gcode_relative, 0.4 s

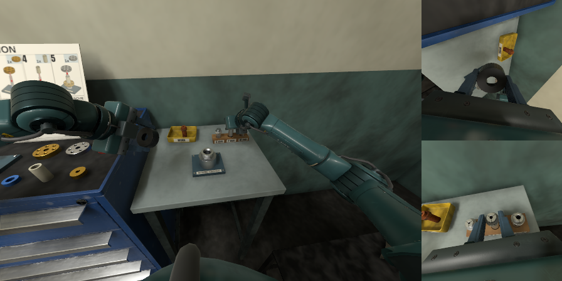R 637 -174 77, 78 8 -62, 9 -100 -2, 28. L 468 128 160, 59 -39 -71, 67 -26 70, 56. Base. Head -7 37. Camera 116 -11 395, 80 -10 -60, -13 -99 0

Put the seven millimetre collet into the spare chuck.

T1 G91 G1 X-30.2 Y23.7 Z62.7 A0.1 B0.2 C3.7 S0.0
T2 G91 G1 X0.0 Y0.0 Z0.0 A0.0 B0.0 C0.0 S46.4
